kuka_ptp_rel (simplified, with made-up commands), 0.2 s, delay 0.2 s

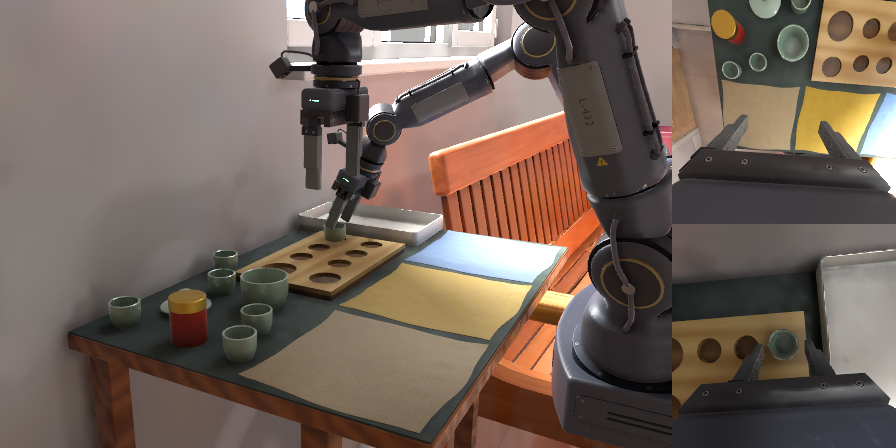R joints -13 47 -2 75 -35 40 30, 658 -123 63, 43 1 -90, 1 -100 0, 58. L joints -10 18 0 80 -20 85 12, 475 227 234, 2 0 -100, -1 -100 0, 102. Torso joints 381. Base. Camera 31 1024 411, 47 -84 -27, -87 -49 0

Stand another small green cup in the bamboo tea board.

R: PTP_REL {A1 -0.18, A2 -5.20, A3 -0.65, A4 4.70, A5 0.31, A6 1.42, A7 0.72}
L: PTP_REL {A1 -0.08, A2 4.26, A3 0.09, A4 -2.13, A5 -0.86, A6 -4.62, A7 0.19}
L: GRIP(93.3)
